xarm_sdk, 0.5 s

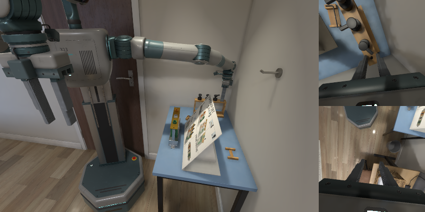R 622 66 1218, 0 1 -100, 33 94 1, 52. L 55 947 909, 0 0 -100, -82 58 -1, 30. Base. Camera 992 262 1431, -86 16 -48, 19 98 -1
right.set_servo_cartesian([622.4, 66.4, 1218.0, 179.7, -0.1, 160.9])
right.set_gripper_position(345)
left.set_servo_cartesian([54.9, 946.7, 909.5, -179.7, -0.1, -125.2])
left.set_gripper_position(202)
base.move(0.0, 0.0, 0.0)

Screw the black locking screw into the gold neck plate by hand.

right.set_servo_cartesian([622.4, 65.9, 1217.9, 179.7, -0.1, 160.9])
left.set_servo_cartesian([54.7, 946.4, 907.6, -179.8, -0.1, -125.2])
left.set_gripper_position(3)
base.move(0.1, -0.3, 0.0)
